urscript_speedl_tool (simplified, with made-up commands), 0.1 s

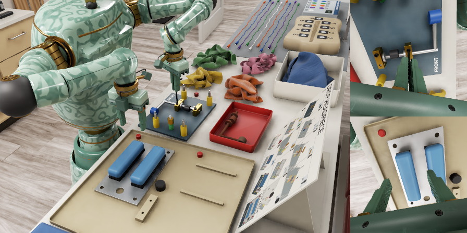R -165 596 826, 1 100 0, 90 0 -44, 64. L -33 620 1082, 0 100 1, -61 -1 79, 4. Base. Camera 737, -3 57 82, 100 6 0

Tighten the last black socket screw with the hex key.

right: speedl(in_tool([0.000, 0.000, 0.000, 0.00, 0.00, 0.00]), a=5)
right: rq_move(107)
left: speedl(in_tool([0.003, -0.001, 0.004, 0.00, 0.00, 0.00]), a=5)
left: rq_move(255)
set_base([0.000, 0.000, 0.00])
